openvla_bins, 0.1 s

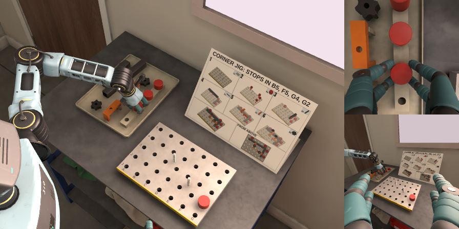R 9 288 868, 16 -70 69, 99 15 -8, 112, tips 19 -66 131, 19 66 131, -19 66 131, -19 -66 131. L -139 -36 1446, 16 39 91, 80 49 -35, 25, tips 18 20 131, 19 -21 131, -19 -21 131, -19 19 131. Base. Camera 1192, 0 -59 -81

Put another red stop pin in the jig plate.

128 128 128 128 128 128 255 128 128 128 128 128 128 128 128 128 128 128 128 129 127 127 128 128 128 33 128 121 127 128 136 127 128 136 127 128 125 127 128 128 128
